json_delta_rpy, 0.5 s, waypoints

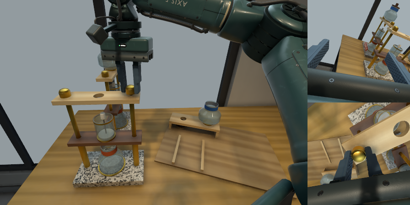R 456 -159 311, 0 -1 -100, 67 74 -1, 26. L 399 275 269, 84 -54 -7, -52 -84 16, 110. Base. Head -28 29. Camera 110 -43 463, 78 -41 -48, -47 -88 0

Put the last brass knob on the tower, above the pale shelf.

{"right": {"position": {"x": 0.2, "y": 0.1, "z": -3.5}, "rotation": {"roll": -0.1, "pitch": -0.5, "yaw": -16.6}, "grip": 0.00}, "left": {"position": {"x": 0.0, "y": 0.0, "z": 0.1}}, "head": {"pan": 0.1, "tilt": 0.0}}
